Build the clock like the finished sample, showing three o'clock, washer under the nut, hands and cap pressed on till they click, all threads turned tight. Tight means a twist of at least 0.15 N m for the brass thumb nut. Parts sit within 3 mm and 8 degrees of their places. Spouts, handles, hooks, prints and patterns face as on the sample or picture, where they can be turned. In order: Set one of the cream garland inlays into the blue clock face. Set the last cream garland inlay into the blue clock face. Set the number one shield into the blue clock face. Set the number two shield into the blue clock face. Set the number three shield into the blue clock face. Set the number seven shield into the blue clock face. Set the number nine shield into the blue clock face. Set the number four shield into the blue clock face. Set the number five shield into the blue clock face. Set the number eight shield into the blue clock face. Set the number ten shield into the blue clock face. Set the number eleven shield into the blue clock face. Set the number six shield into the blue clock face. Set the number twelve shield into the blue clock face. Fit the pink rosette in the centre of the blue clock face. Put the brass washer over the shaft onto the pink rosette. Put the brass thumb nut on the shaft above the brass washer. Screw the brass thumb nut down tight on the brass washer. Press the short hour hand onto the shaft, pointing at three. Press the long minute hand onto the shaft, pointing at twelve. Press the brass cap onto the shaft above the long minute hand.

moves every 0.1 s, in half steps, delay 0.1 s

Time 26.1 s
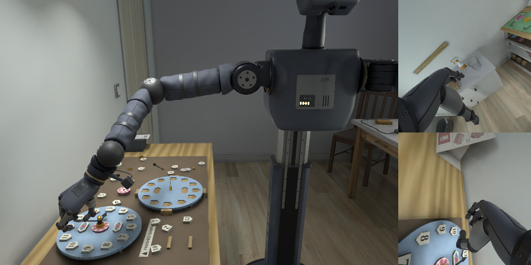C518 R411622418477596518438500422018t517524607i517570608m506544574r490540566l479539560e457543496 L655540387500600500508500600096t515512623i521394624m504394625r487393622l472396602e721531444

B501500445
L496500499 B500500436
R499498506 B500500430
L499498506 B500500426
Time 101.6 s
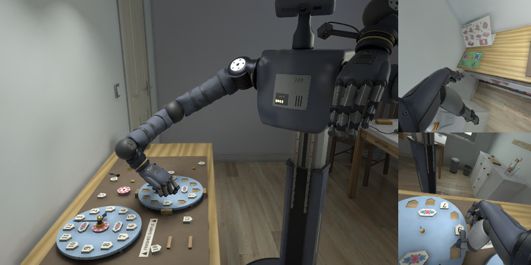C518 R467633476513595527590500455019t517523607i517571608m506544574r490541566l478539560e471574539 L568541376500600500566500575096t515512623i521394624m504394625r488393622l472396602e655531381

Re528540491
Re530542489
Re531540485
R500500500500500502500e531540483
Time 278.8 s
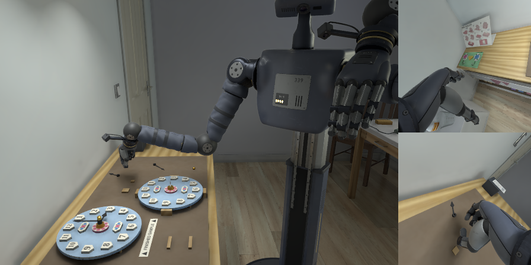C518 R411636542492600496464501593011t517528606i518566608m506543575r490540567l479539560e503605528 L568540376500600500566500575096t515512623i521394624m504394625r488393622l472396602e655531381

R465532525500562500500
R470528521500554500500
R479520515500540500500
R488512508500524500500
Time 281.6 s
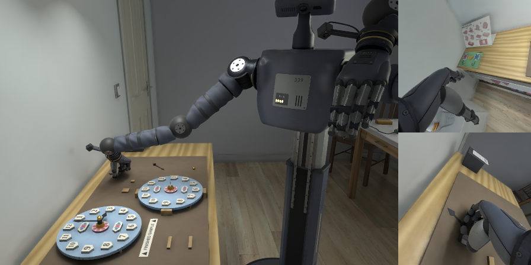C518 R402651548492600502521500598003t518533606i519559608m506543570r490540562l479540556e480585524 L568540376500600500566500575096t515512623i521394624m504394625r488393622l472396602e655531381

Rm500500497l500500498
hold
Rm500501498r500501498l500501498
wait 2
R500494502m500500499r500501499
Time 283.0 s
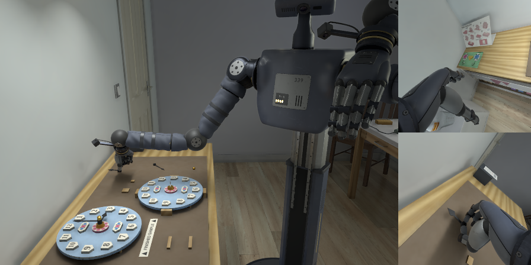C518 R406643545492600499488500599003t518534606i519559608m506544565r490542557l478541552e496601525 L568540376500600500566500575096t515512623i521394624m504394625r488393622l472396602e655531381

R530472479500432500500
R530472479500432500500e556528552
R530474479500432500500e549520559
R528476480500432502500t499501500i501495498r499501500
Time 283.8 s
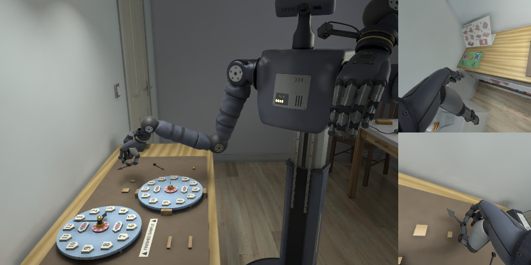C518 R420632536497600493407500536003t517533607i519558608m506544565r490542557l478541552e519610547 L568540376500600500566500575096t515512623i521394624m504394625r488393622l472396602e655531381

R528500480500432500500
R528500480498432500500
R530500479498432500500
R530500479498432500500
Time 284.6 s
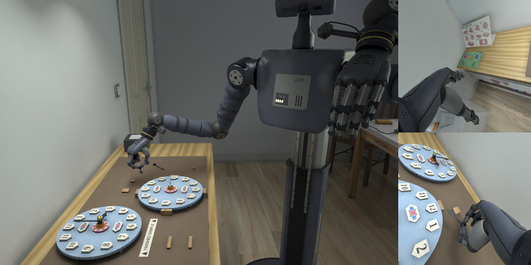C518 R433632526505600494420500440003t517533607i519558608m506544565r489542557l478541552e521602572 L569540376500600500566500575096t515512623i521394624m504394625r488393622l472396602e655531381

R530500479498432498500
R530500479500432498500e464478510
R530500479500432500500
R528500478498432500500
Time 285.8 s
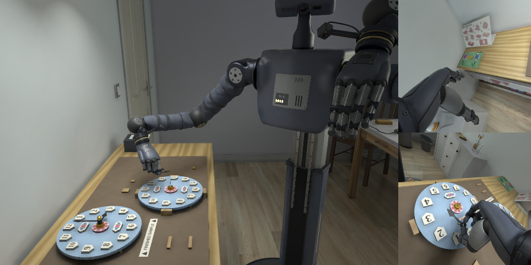C518 R453632512507600505557500418003t517533607i519558608m506544565r489542557l478541552e496588573 L568540376500600500566500575096t515512623i521394624m504394625r488393622l472396602e655531381

R530502479500432500500e450460485
R532504479500432500500e453464480
R532504477498434500500e456464474
R532502479498434498500e459466469
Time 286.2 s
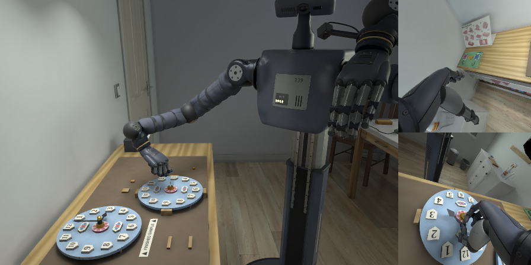C518 R459633508503600508590500457003t517533607i519558608m506544565r489542557l478541552e485581568 L568541376500600500566500575096t515512623i521394624m504394625r488393622l472396602e655531381

R532502481500434498500e461470465
R530504481500438500500e468478464
R525504484500446500500e475482467
R520502487500460500500e484488475
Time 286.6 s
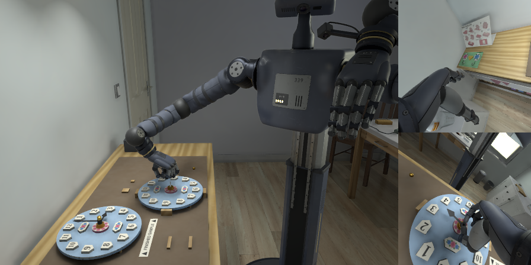C518 R466633503500600508600500504003t517533607i519558608m506544565r489542557l478541552e477574562 L568541376500600500566500575096t515512623i521394624m504394625r488393622l472396602e655531381

R514502492500476500500e491494484
R507502497500490498500
hold
R500500500500500500500
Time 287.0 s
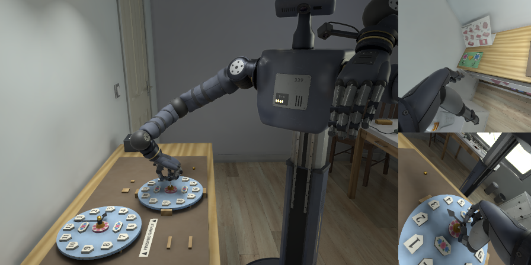C518 R468634501498600508597500525003t517533607i519558608m506544565r489542557l478541552e475572558 L569541376500600500566500575096t515512623i521394624m504394625r488393622l472396602e655531381

hold
hold
R500500500500502502500
R500500500497502506500
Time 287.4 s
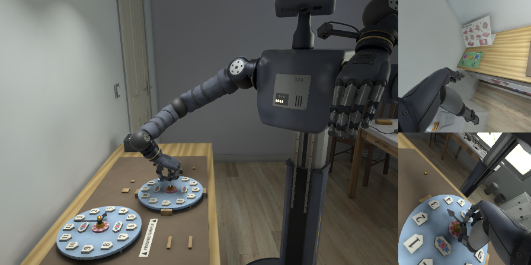C518 R468634501498600508597500525003t517533607i519558608m506544565r489542557l478541552e475573558 L568540376500600500566500575096t515512623i521394624m504394625r488393622l472396602e655531381

R502504500496504511500
R504508501497506516500
R502512500498504514500
R500516500496504510500
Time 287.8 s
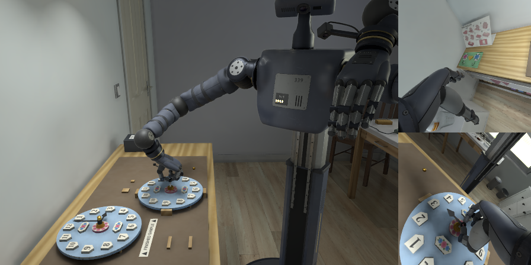C518 R468635501489599506597509522003t517533607i519558608m506544565r489542557l478541552e475572560 L568540376500600500566500575096t515512623i521394624m504394625r488393622l472396602e655531381

R500520500
R500518500
R500512500
R500506500
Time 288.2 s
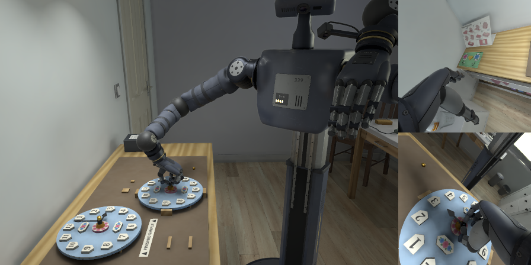C518 R468639501487599505597512520003t517533607i519558608m506544565r489542557l478541552e476572561 L568540376500600500566500575096t515512623i521394624m504394625r488393622l472396602e655531381

hold
hold
hold
R500502500499500504500t501508496i501491495m500500501r500500501l500500501
R502504500499498506500t502515492i503485491
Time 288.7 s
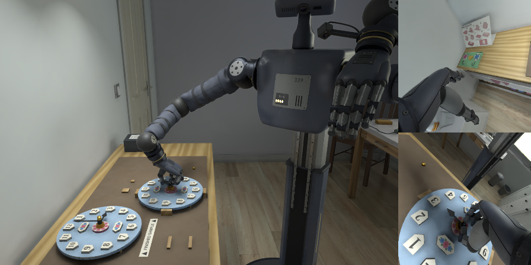C518 R468639501487599505597512520003t517533607i519558608m506544565r489542557l478541552e476573561 L568540376500600500566500575096t515512623i521394624m504394625r488393622l472396602e655531381

Rt503519489i504481488m500500499r500500499
R500500500500500502500t502519489l500501499
Rt502520488i504481487m500501498
Rr500501499
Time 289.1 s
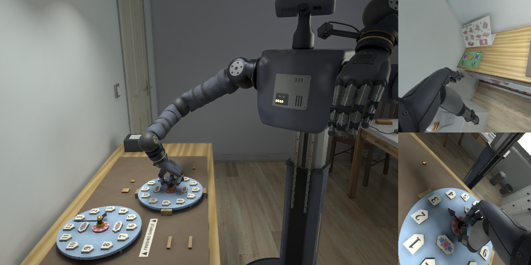C518 R468640501484599504597515521003t518533607i518557609m506544564r490542557l478541553e476572562 L568540376500600500566500575096t515512623i521394624m504394625r488393622l472396602e655531381

Rr500501499l501500499
hold
hold
R500502500500498500500
R500502502500496500500
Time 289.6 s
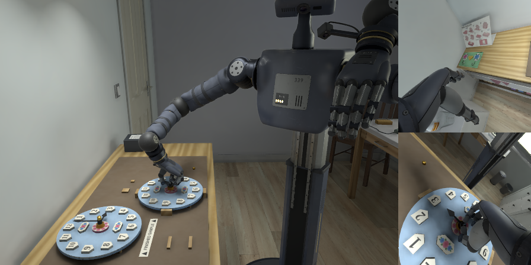C518 R468640501483599504597515521003t517533607i519558609m506545563r490543556l478542551e476572562 L568540376500600500566500575096t515512623i521394624m504394625r487393622l472396602e655531381

R500504502
R500506500
R500510500
R500514500
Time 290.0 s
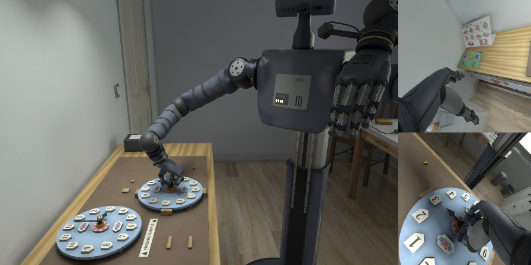C518 R468640501483599504596515523003t517533607i519558609m506545563r490543556l478542551e476572562 L569540376500600500566500575096t515512623i521394624m504394625r488393622l472396602e655531381

R500520500
R500526500
R500530502
R500532502
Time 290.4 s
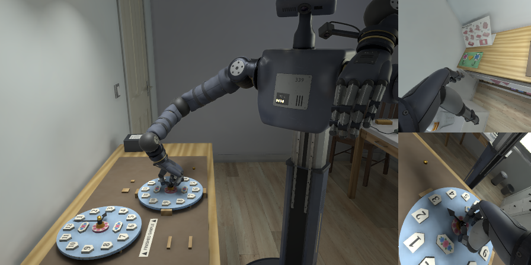C518 R468640501483598504596516523003t518533606i519558608m506545563r490543556l478542551e476573561 L569540376500600500566500575096t515512623i521394624m504394625r488393622l472396602e655531381

R500534502
hold
R500532502
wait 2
R500524502
R500516502
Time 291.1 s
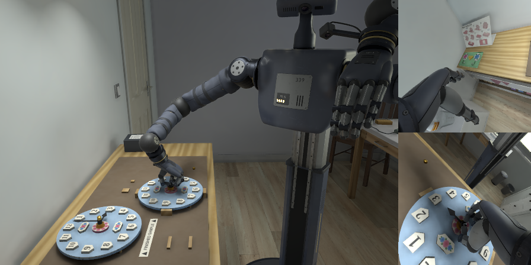C518 R468641501482598504596516523004t518533605i519559607m506545563r490543556l478542551e476573561 L569540376500600500566500575096t515512623i521394624m504394625r488393622l472396602e655531381

R500510502
R500504502500500498500t501515493i502485492
R500502502t501505498i501494498
R500502502t500499499i500501499
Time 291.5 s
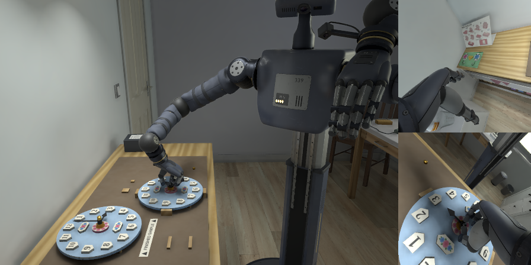C518 R468640501483599504596515523003t518533606i519558608m506545563r490543556l478542551e476573561 L569540376500600500566500575096t515512623i521394624m504394625r488393622l472396602e655531381

Rt500497499i500503499
Rt500496499i499504499
R500500500t500496500i499504500
Rt500498501i499504501m500499505r500498503l501498502
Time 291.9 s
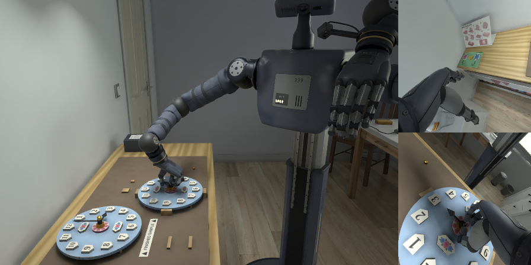C518 R468641501484599504596515523007t518531605i519561607m506545563r490543556l478542551e476573561 L568540376500600500566500575096t515512623i521394624m504394625r488393622l472396602e655531381

Ri499503501m500500506r500499503l501497503
Rm500500506r500498507l500499504
Ri499501500m500500506r500500504l500499503
Rm500499505r500500504
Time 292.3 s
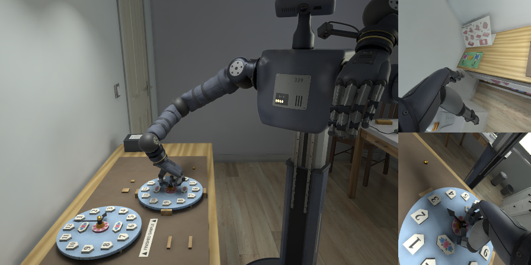C518 R468640501484599504596515523011t518529606i518564608m506545569r490541560l479539554e476573561 L568540376500600500566500575096t515512623i521394624m504394625r488393622l472396602e655531381

R500498500r500500502l500500502
R500494500r500500502l500500502
R500486500r500500502
R500472500500508500500l501500502
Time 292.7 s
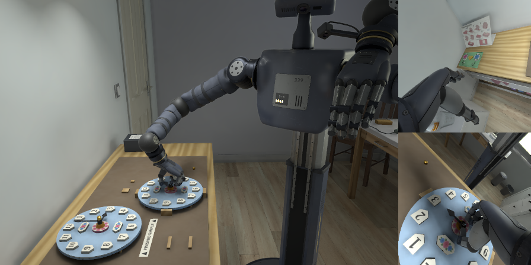C518 R468640501484599504596515523011t518529606i517565608m506544574r490541564l478539557e476572562 L568540376500600500566500575096t515512623i521394624m504394625r488393622l472396602e655531381

R500458500500518500500r500499501
R500450500500534500500m500500501r500499501l501500502
R500450500500546500500
R500462498500556500500
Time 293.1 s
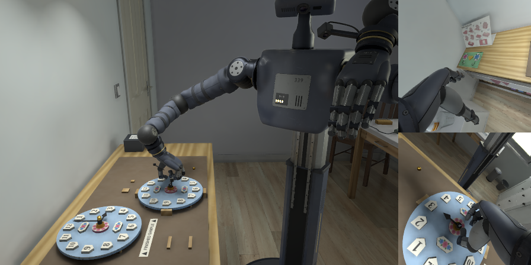C518 R468633501484599506598515514011t518529606i517565608m506544574r490541566l479539559e475569565 L568540376500600500566500575096t515512623i521394624m504394625r488393622l472396602e655531381

R498478498500562500500
R498492500500564498500
R498500500498564498500
R500506500498558500500
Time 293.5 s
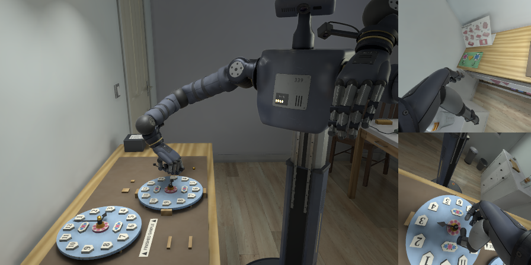C518 R468626501489599513593515466011t518529606i517565608m506544574r490540566l479539560e476563572 L568540376500600500566500575096t515512623i521394624m504394625r488393622l472396602e655531381

R500508500500550500500
R500508500500536500500
R498506500500522500500
hold
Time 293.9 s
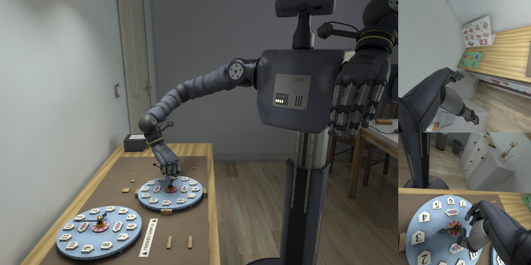C518 R468627501494599516574515434011t518529606i517565608m506544574r490540566l479539560e478558578 L569540376500600500566500575096t515512623i521394624m504394625r488393622l472396602e655531381

hold
R500500500500500502500
hold
hold
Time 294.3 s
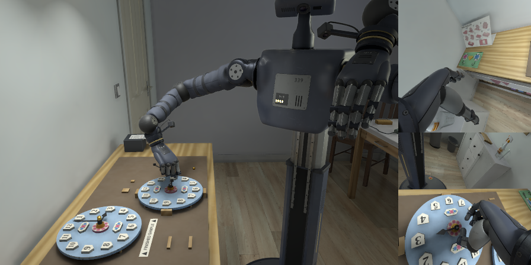C518 R468628501495599516571515432011t518529606i517565608m506544574r490540566l479539560e478558578 L568540376500600500566500575096t515512623i521394624m504394625r488393622l472396602e655531381

hold
Re506514501
Re516536501
Re525554498
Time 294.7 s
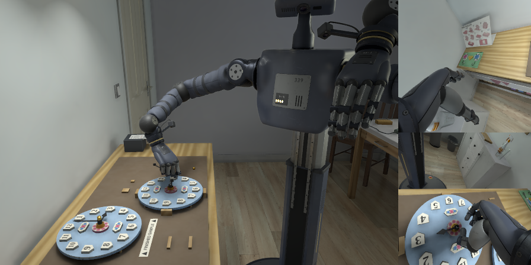C518 R468628501494599516571515432011t518529606i517565608m506544574r490540566l479539560e479559578 L568540376500600500566500575096t515512623i521394624m504394625r488393622l472396602e655531381

Re531562497
Re534566492
Re535568486
Re538570478
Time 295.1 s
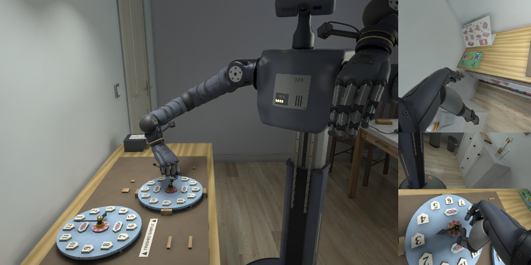C518 R468628501494599516571515431011t518529606i517565608m506544574r490540566l479539560e485571578 L568540376500600500566500575096t515512623i521394624m504394625r487393622l472396602e655531381

Re539572472
Re540568466
Re542566458
Re540562454
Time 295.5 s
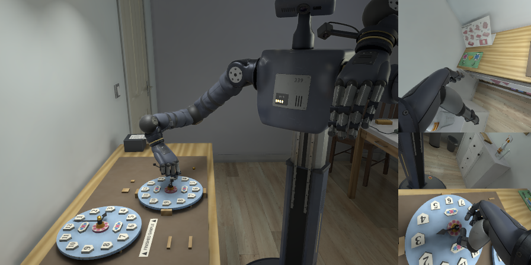C518 R468628501495599516571515431011t518529606i517565608m506544574r490540566l479539560e493586572 L568541376500600500566500575096t515512623i521394624m504394625r488393622l472396602e655531381

Re528542464
hold
hold
hold
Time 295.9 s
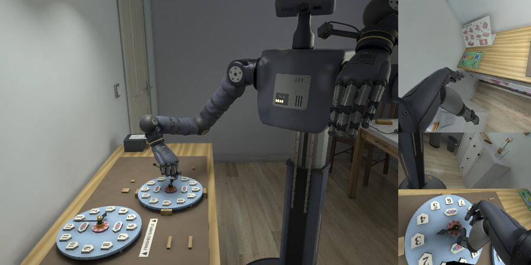C518 R468628501495599516571515431011t518529606i517565608m506544574r490540566l479539560e499595565 L568540376500600500566500575096t515512623i521394624m504394625r488393622l472396602e655531381

R496500511e493486517
R489502529498500498500e487470538
R479504553496502497500e487452563
R471506576496502497500e499454565
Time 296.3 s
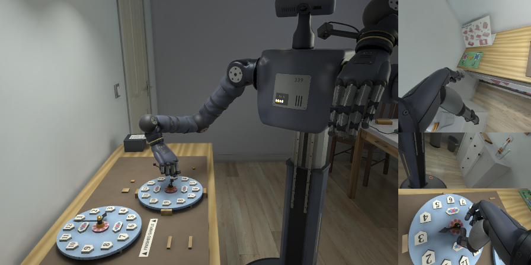C518 R467628504495599516571515431011t518529606i517565608m506544574r490540566l479539560e498592569 L568541375500600500566500575096t515512623i521394624m504394625r487393622l472396602e655531381

R464506595497502495500e505450566
R460506603497502495500e506448562
R458502604497504495500e510458550
R460500603497504495500
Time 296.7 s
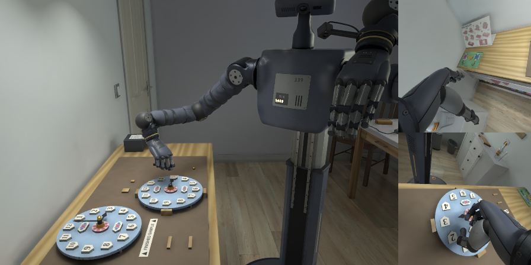C518 R460629523498599513571511430011t518529606i517565608m506544574r490540566l479539560e498581583 L568540376500600500566500575096t515512623i521394624m504394625r488393622l472396602e655531381

R460500605496502497500
R460502605496502497500e497458532
R460508603499502496500e490456525
R461514601499502496500e486472510
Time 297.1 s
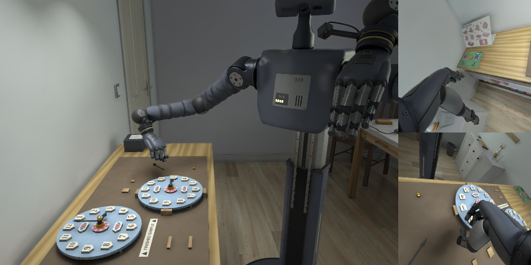C518 R452630545501600509569506428011t518529606i517565608m506544574r490540566l479539560e500574591 L569541376500600500566500575096t515512623i521394624m504394625r488393622l472396602e655531381

R464532595497502495500e485486495
R465546589
R468554580498502498500
R472554568
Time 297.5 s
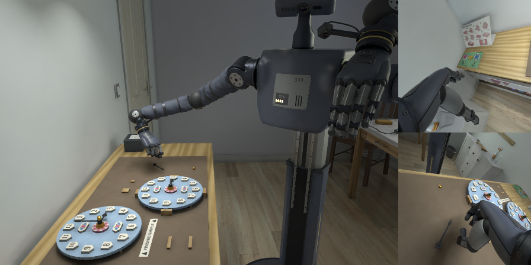C518 R444636566504600506568502427011t518529606i517565608m506544574r490540566l479539560e496570590 L568540376500600500566500575096t515512623i521394624m504394625r488393622l472396602e655530381

R479540549500500498500
R489524531
R496512511
hold
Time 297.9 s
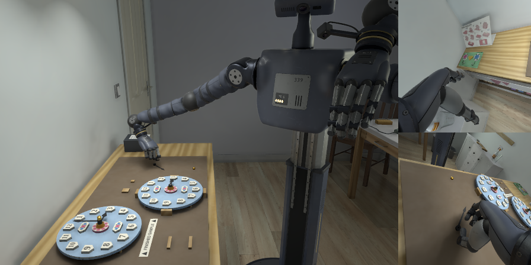C518 R440644577506600505567499426011t518529606i517565608m506544574r490540566l479539560e489571583 L568540376500600500566500575096t515512623i521394624m504394625r488393622l472396602e655531381

hold
R500500500
hold
hold
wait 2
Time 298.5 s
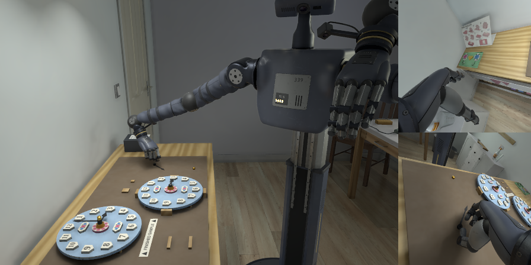C518 R439645578506600506567500426011t518529606i517565608m506544574r490540566l479539560e489571583 L568540376500600500566500575096t515512623i521394624m504394625r487393622l472396602e655531381

R500502500
R500508500
R500516500
R500520498
R500522498
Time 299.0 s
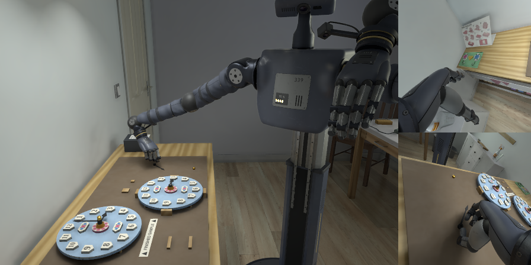C518 R439647578506600506567500426011t518529606i517565608m506544574r490540566l479539560e488572582 L568540376500600500566500575096t515512623i521394624m504394625r488393622l472396602e655531381

R500520500t500504500i501496500
R500514502t500505500i501495500
R500508500i501495500
Ri500495500
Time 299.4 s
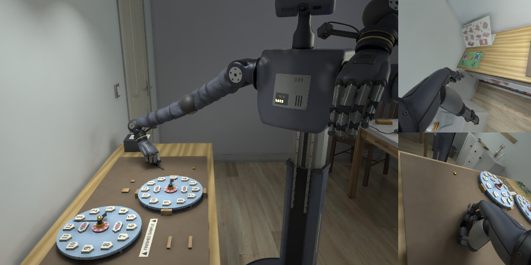C518 R439651578506600506567500426006t518531606i518562608m506544574r490540566l479539560e487573578 L568540376500600500566500575096t515512623i521394624m504394625r488393622l472396602e655531381

Ri500495500
Rt500498499i500499499
Rt500501499i501498498m500500498r500500498l500500498
Rt500502498m500500497r500500497
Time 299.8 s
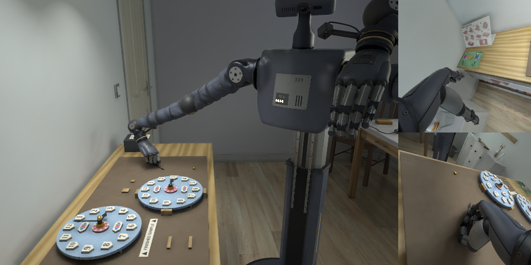C518 R440651577506600506567500426004t518532606i518558608m507544574r490540566l479539560e487573578 L569540376500600500566500575096t515512623i521394624m504394625r488393622l472396602e655531381

Rt500504499i500497499m500500497l501500497
Ri500496499m500500497r500500497
Rm500500497r500500497l501501497
Rm500500497
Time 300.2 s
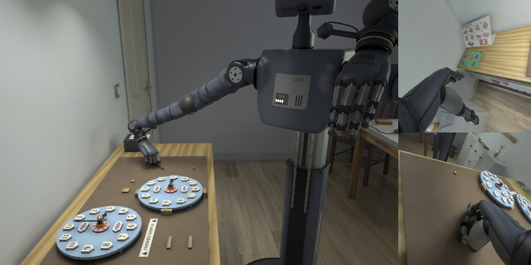C518 R439651578506600506567500426003t518533606i518559608m507544571r490540563l479539557e487573578 L568540376500600500566500575096t515512623i521394624m504394625r488393622l472396602e655531381

Rm500500497r500500497l500500498
Rm500500497l500500498
hold
Rm500500497r500501498l500501499
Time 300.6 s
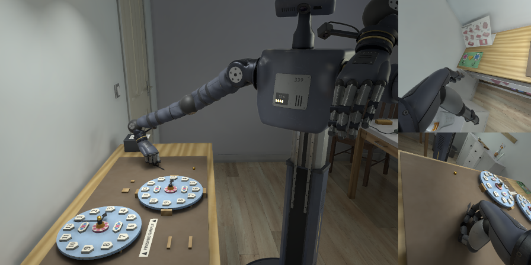C518 R440651578506600506567500426003t518533606i518558608m507544566r490540559l479540553e487573578 L569540376500600500566500575096t515512623i521394624m504394625r488393622l472396602e655531381

hold
hold
R500496500
R500488498498502500500m500501500r499501499l500501499
R504474490498512502500
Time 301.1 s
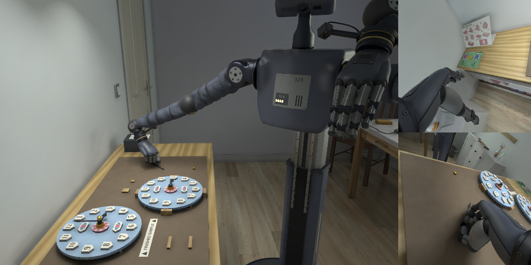C518 R440651578506600506567500426003t518533606i518558608m507544564r490541558l479541553e487573579 L569540376500600500566500575096t515512623i521394624m504394625r488393622l472396602e655531381

R510460477500522500500
R517450458500536500500
R524444443500552500500
R528446434500562500500
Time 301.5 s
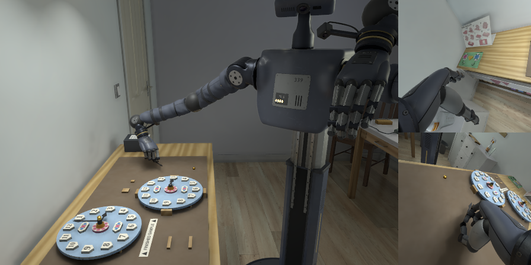C518 R441643572506600504555500416003t518533606i518558608m507545564r490542557l478542552e495572588 L568540376500600500566500575096t515512623i521394624m504394625r488393622l472396602e655531381

R529452428498566500500
R529464426498568500500
R529478426498568500500
R529490426498568500500
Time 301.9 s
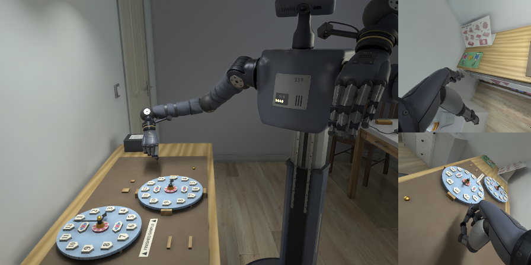C518 R447633557507600502510501401003t518533606i518558608m507545564r490542557l478542552e513577596 L568540376500600500566500575096t515512623i521394624m504394625r488393622l472396602e655531381

R531496426498568500500
R531500424498568500500
R531500424498568500500
R531500424498568500500
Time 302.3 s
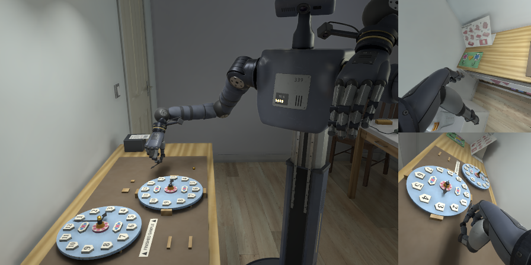C518 R452632543507600498466500406003t518533606i518558608m507545564r490542557l478542552e529584596 L568540376500600500566500575096t515512623i521394624m504394625r488393622l472396602e655531381

R529500424498568500500
R529500424498566500500
R529502426500566500500
R527504427500568500500
